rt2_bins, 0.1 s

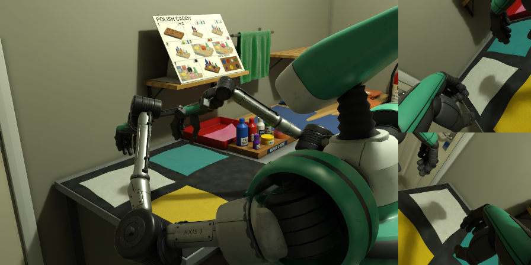R 670 -103 989, 21 0 -98, 92 35 19, 34, tips 15 22 124, 21 71 126, 4 71 125, -13 72 122, -27 74 109. L 670 91 989, 21 -1 -98, -91 36 -20, 34, tips 15 -22 125, 21 -71 125, 4 -71 126, -13 -72 122, -28 -74 110. Base. Camera -153 670 1365, 67 -68 -30, -72 -69 -3

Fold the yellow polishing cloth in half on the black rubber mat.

0 119 128 122 128 130 128 164 128 128 128 128 128 128 128 128 128 128 128 128 128 128 128 118 129 122 128 130 129 166 128 128 128 128 128 128 128 128 128 128 128 128 128 128 128 128 128 128
